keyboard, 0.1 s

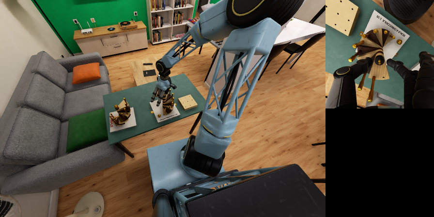R 10 674 593, 0 100 1, -64 1 -77, 38, tips 0 -32 176, 30 110 168, 0 29 178, -30 109 169. Base. Camera 1639, 0 83 56, 100 0 0

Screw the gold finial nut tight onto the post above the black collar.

> z2 index 0 1 -2 ring 0 3 -2
